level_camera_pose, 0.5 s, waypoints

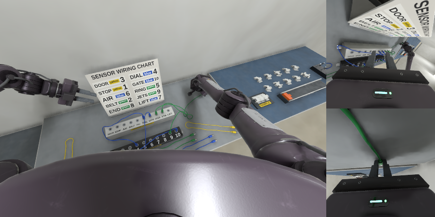R 353 691 551, 66 70 27, -38 0 92, 12. L -363 459 325, 66 72 22, 53 -65 54, 28. Base. Head 0 60. Camera 707, 0 87 49, 100 0 0
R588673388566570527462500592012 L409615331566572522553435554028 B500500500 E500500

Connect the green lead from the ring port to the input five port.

R586644383554578530428525565000 E499500
